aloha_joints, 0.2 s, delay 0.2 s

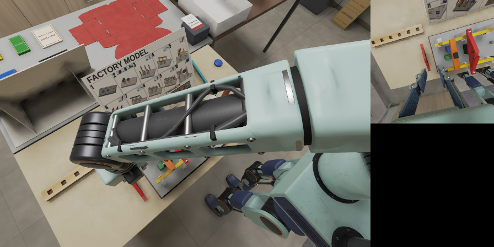R joints -51 42 -3 84 2 54 47, 397 433 212, 0 0 -100, 1 -100 0, 36. Torso joints 455. Base. Camera 283 408 741, 24 -32 -92, -63 -77 10
[-0.898, 0.740, -0.048, 1.471, 0.042, 0.937, 0.823, 0.26, 0.455, 0.000, 0.000, 0.000]

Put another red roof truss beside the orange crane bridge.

[-0.931, 0.938, -0.038, 1.352, 0.043, 0.848, 0.857, 0.26, 0.455, 0.000, 0.000, 0.000]
